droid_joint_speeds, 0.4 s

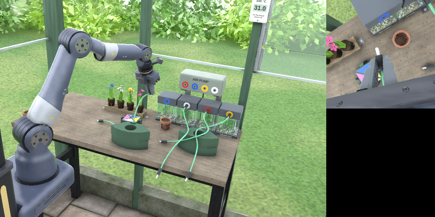R joints 25 36 62 4 61 -12, 609 -235 200, 35 -9 -93, -24 -97 1, 12. Torso joints 417. Base. Camera -712 -759 746, 86 30 -41, 35 -93 7

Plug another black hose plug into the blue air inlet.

[0.18, 0.36, -0.23, 0.30, -0.04, -0.81, 1.00, 0.000, 0.000, 0.000, 0.000]
